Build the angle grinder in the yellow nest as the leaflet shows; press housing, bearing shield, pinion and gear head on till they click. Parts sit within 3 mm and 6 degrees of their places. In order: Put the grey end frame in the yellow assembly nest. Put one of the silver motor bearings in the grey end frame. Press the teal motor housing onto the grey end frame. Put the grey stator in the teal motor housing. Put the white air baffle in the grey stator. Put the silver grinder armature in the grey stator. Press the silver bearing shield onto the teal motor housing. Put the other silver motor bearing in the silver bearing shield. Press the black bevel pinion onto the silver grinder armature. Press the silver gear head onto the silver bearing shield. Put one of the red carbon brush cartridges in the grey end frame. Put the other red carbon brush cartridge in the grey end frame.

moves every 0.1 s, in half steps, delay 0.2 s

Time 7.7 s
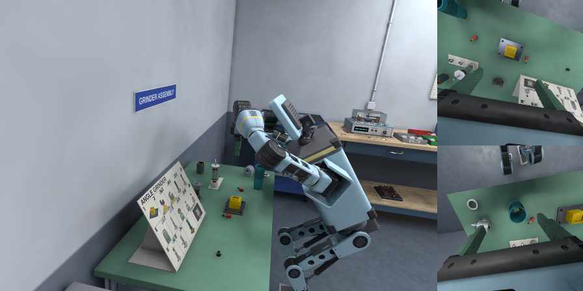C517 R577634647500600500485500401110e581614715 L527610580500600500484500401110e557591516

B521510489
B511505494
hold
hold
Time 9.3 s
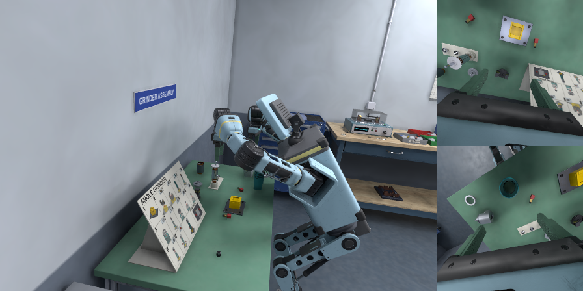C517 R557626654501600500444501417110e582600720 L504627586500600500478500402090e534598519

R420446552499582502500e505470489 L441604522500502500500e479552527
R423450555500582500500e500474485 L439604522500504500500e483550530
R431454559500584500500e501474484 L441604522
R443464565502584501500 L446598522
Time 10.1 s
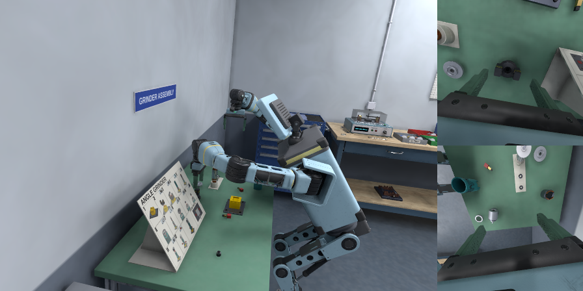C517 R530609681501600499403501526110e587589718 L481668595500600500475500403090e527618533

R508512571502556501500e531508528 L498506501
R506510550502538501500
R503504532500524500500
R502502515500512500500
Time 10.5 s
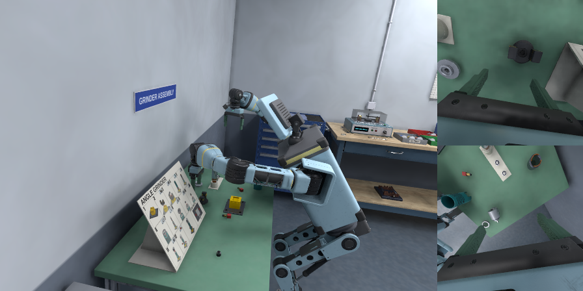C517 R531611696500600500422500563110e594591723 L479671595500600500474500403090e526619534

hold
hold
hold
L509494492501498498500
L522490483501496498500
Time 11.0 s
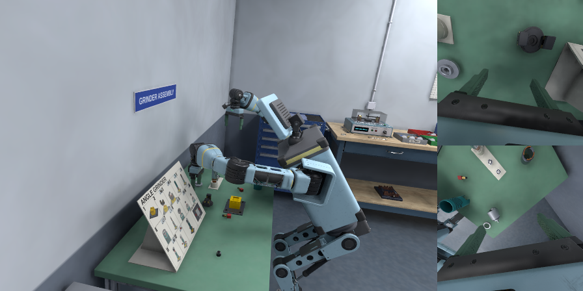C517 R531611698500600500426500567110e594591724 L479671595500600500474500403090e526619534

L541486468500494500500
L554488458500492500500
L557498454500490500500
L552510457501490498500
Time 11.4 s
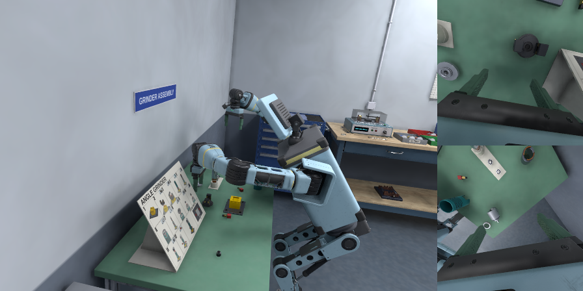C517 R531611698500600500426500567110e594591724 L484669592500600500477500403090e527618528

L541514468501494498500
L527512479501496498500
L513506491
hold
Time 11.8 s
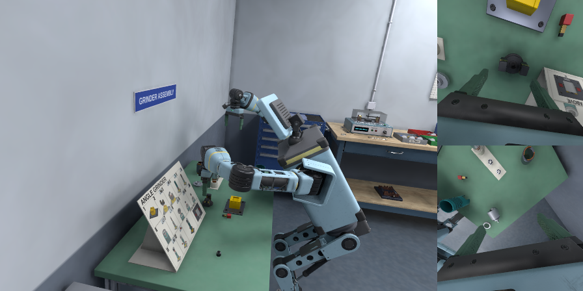C517 R531611698500600500426500567110e594591724 L495670583500600500483500401090e530619514

hold
L500500500
L501504498
L501518498
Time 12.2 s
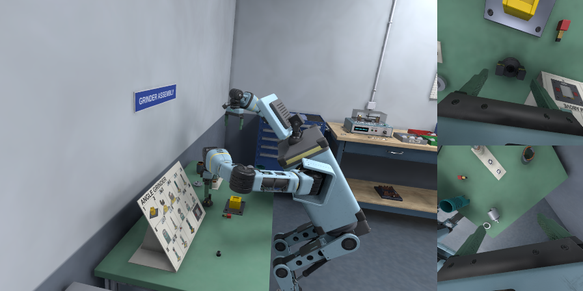C517 R531611698500600500426500567110e594591724 L496671582500600500484500401090e530619513

L500536500e501506498
L500550500e498516501
L500552500
L501546498
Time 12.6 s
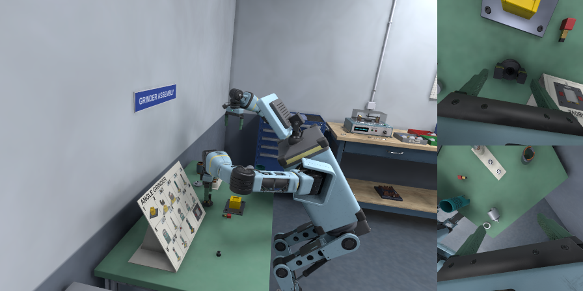C517 R531611698500600500426500567110e594591724 L496677582500600500484500401090e530621513

L498526499499500502500
L500514500
hold
hold
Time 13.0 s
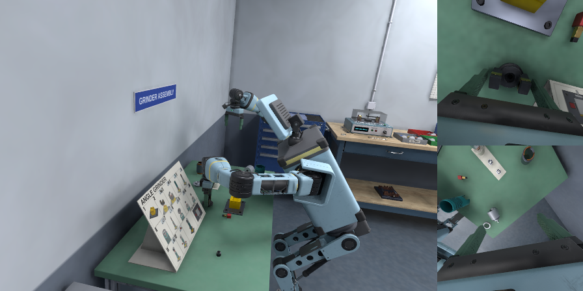C517 R531611698500600500426500567110e594591724 L496684582500600500484500401090e530625513

L500500500500500500470
hold
hold
hold
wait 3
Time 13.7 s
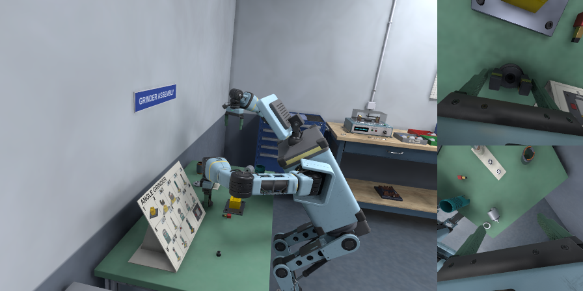C517 R531611698500600500426500567110e594591724 L496684582500600500484500401086e530625513

hold
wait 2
L500480500
L506456500
L530432498500502500500
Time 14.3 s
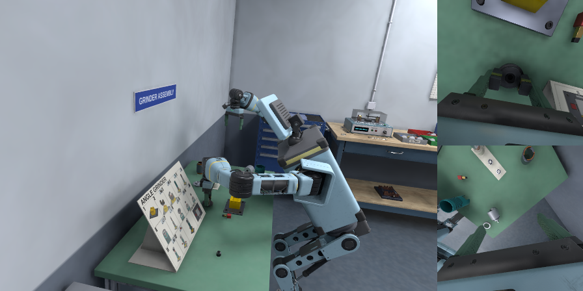C517 R531611698500600500426500567110e594591724 L496684582500600500484500401072e530625513

L558420494
L586422492500504500500e516458467
L605438491501506498500e520460468
L613468492
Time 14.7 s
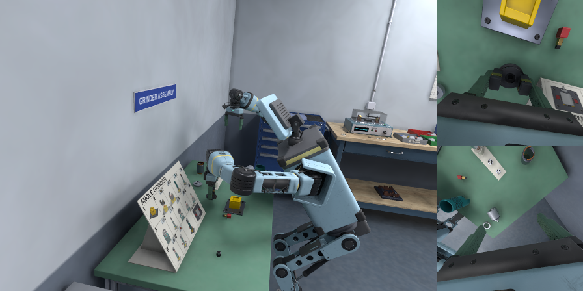C517 R531611698500600500426500567110e594591724 L503671581500600500483500401072e531619510

L609498491499504498500
L583508493
L556512496501502498500
L528508498
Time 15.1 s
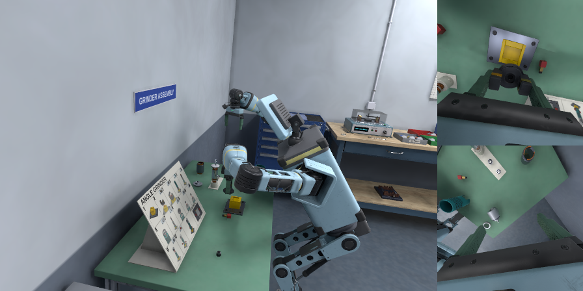C517 R531611698500600500426500567110e594591724 L528664579499600500479500402072e535614503

hold
hold
hold
L500514500
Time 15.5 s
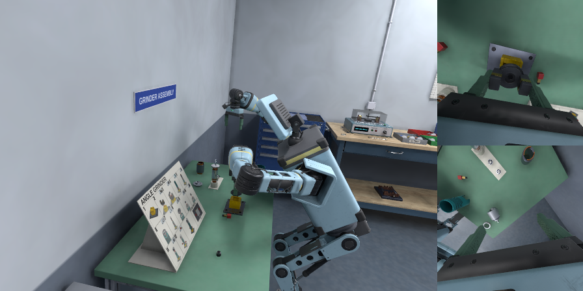C517 R531611698500600500426500567110e594591724 L533665579500600500479500402072e535614502

L500528500
L500530500
L500526500
L500522500e499506504
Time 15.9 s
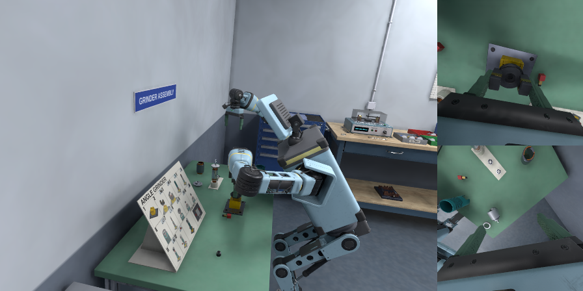C517 R531611698500600500426500567110e594591724 L533670579500600500479500402072e535617502

L502518501e499502502
L502510501
L500504500
hold
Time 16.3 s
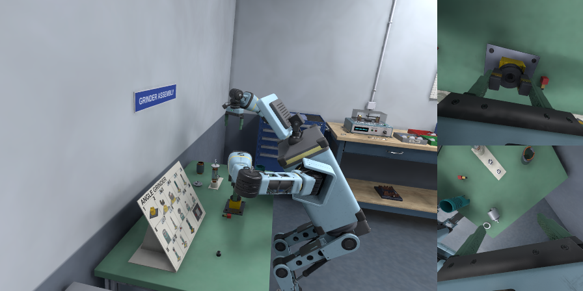C517 R531611698500600500426500567110e594591724 L533673579500600500479500402072e535618502

hold
L500502500
L500500500500500500514
L500500500500500500512
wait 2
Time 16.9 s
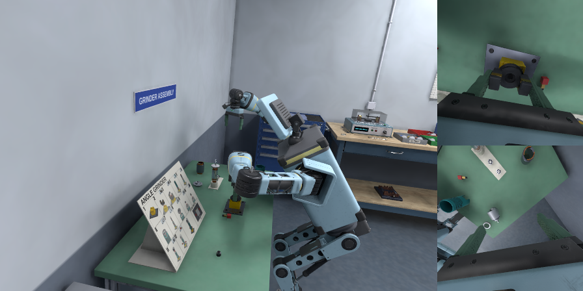C517 R531611698500600500426500567110e594591724 L533673579500600500479500402081e535618502

R499502498500500500460 L500496500
R494518492500500500460 L500478500
R489538482500500500460 L498456499
R482566470500500500460 L496432499500494500500
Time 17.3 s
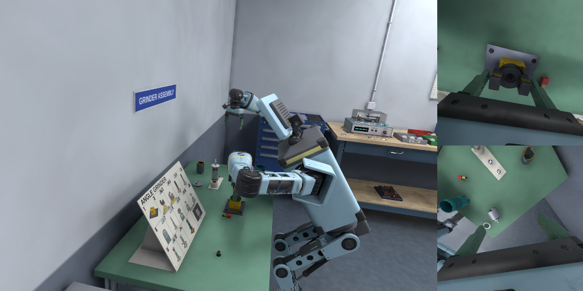C517 R531612697500600500426500567102e594591724 L533673579500600500479500402084e535617502

R473590457500500500460 L493418494498484499500
R469606451500500500468e475532499 L483424487498458499500e515456492
R467612449 L475440478500432500500e519460485
R468614447 L471446473500416500500e520466481
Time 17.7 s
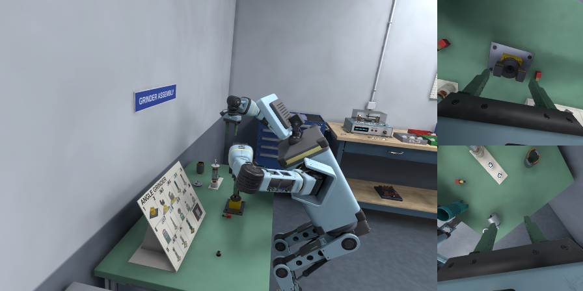C517 R526627690500600500426500567044e590598725 L532658578500600500488500401084e537609501

R468612445 L469444470500410500500
R468612447 L469444470498408501500
R467612449 L469444470498406501500
R469606451 L467444469500406500500e520470489
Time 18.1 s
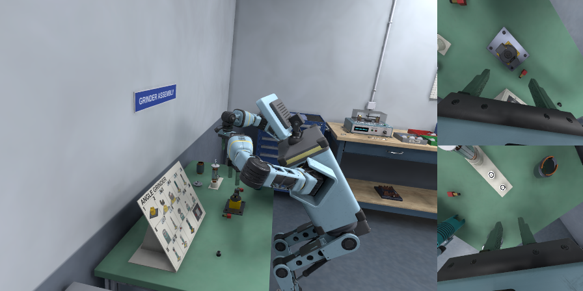C517 R520649680500600500426500567034e584603723 L526647573501600500541500409084e540604498

R472596454 L467444469500408500500e522466490
R479572465 L467444469499408502500
R486544477 L469444470498408501500
R494522492 L469446470498406501500
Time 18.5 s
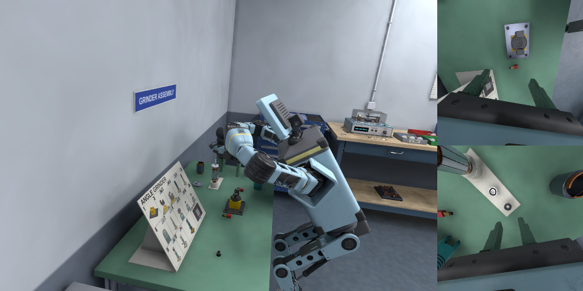C517 R514674668501600500425501567034e573615716 L519633566501600500593499464084e545596495

L469444470499406502500e516468503
L467446469499408502500e518466503
R500498500502500501500 L467448469499408502500e515470506
R500500500 L466454467498408499500e510476507
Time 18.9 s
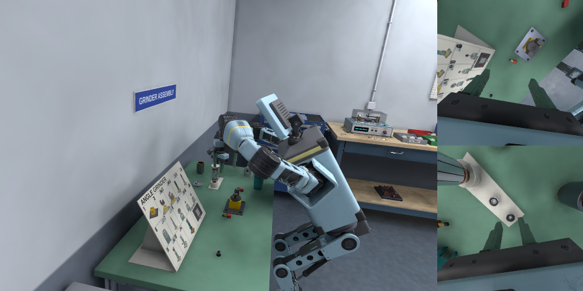C517 R512678666500600500426500567034e572616715 L513623560500600500597500525084e547592495

L464464466498408499500e510478507
L463480464499412502500
L465496465499422502500
L471504473499442502500
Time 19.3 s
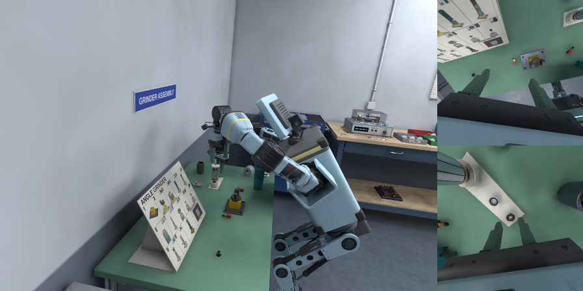C517 R512678666500600500426500567034e572616715 L506613553501600500559499581084e550586497

L480508482498462501500
L490504491498482499500
L497502497500494500500
hold
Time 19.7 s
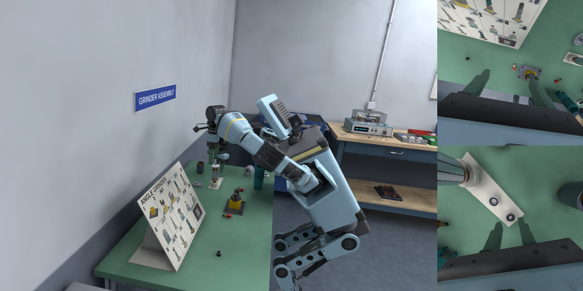C517 R512678666500600500426500567034e572616715 L499613546500600500516500599084e550586497

L500500500
R500502500
R500510500
R500522500
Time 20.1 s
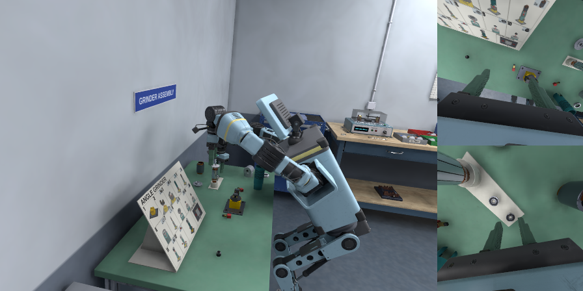C517 R512678666500600500426500567034e572616715 L499613546500600500515500599084e550586496

R499530502500502500500
R498530501
R498524499
R500518500
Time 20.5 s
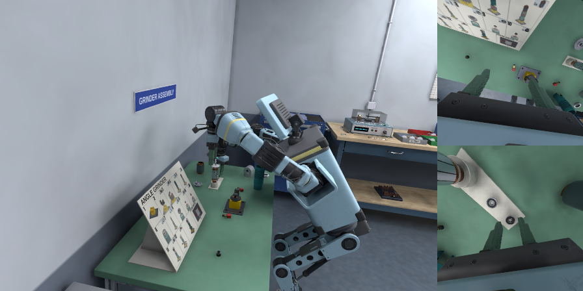C517 R512683667500600500426500567034e572618715 L499613546500600500515500599084e550586496

R500510500
hold
hold
R500500500498500499479
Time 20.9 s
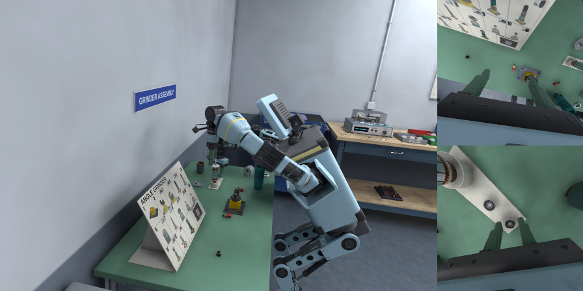C517 R512686666500600500426500567034e571620715 L499613546500600500515500599084e550586496

hold
R500500500500500500500
hold
hold
R500500500500500500491
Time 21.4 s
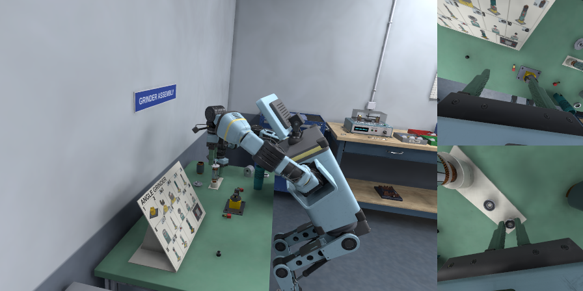C517 R512686666500600500426500567021e571620715 L499613546500600500515500599084e550586496

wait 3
Re503520505
Re499540504
Re501548504
Re501548502
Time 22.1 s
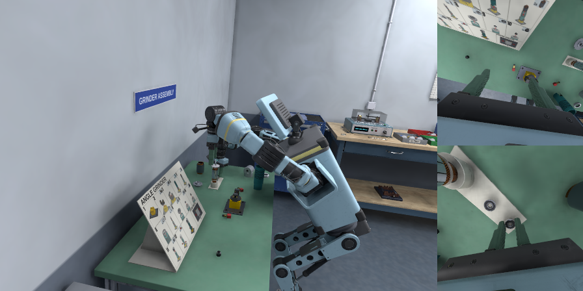C517 R512686666500600500426500567021e571624715 L499613546500600500515500599084e550586496

R502500501e502546501
R502502501e502548499
Re498544493
R500498500e500540494
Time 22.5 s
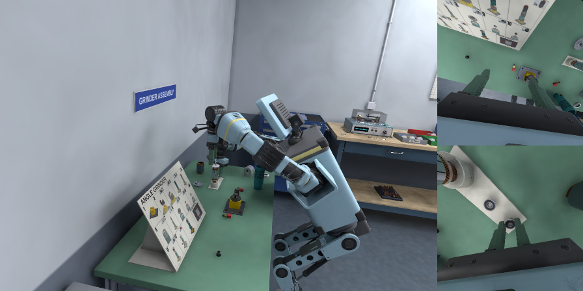C517 R512686666500600500426500567021e572632716 L499613546500600500515500599084e550586496

R502480501e499510498
R505460497500498500500e496482499
R518432482500494500500e498466501
R535416465500490500500e493470496
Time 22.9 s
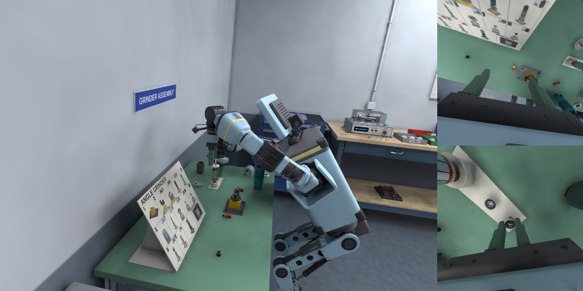C517 R513682666500600500426500567021e571637715 L499613546500600500515500599084e550586496

R552410451500488500500e490470491
R561410441501484498500
R563414429501482498500
R560424418501482498500
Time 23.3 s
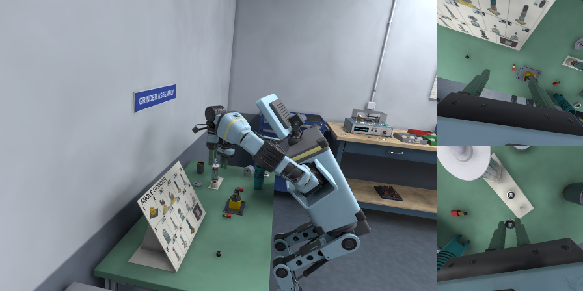C517 R521665659499600500421499562021e571632714 L499613546500600500515500599084e550586496

R550444402501480498500
R539464389499478498500
R526488378498480499500
R512508374500482500500
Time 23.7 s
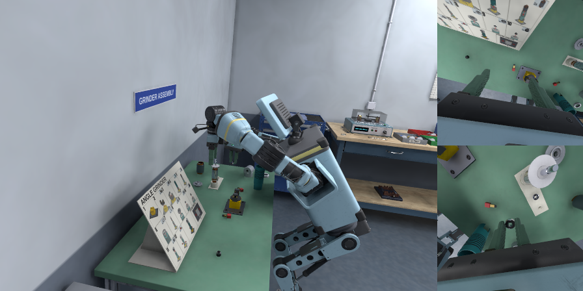C517 R533651640500600500413500549021e565624706 L499613546500600500515500599084e550586496

R504524374500482500500
R499532375498482499500
R496534378498484499500
R496534380499484502500
